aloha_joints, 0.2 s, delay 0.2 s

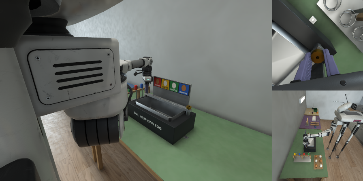R joints -59 98 97 48 79 90 -133, 797 397 944, 0 0 -100, 57 82 0, 26. Torso joints 629. Base. Camera 137 -251 1275, 61 72 -33, 76 -65 -1
[-1.035, 1.717, 1.694, 0.837, 1.382, 1.579, -2.326, 0.24, 0.629, 0.000, 0.000, 0.000]

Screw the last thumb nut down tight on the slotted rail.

[-1.026, 1.704, 1.670, 0.819, 1.407, 1.597, -1.465, 0.34, 0.629, 0.000, 0.000, 0.000]
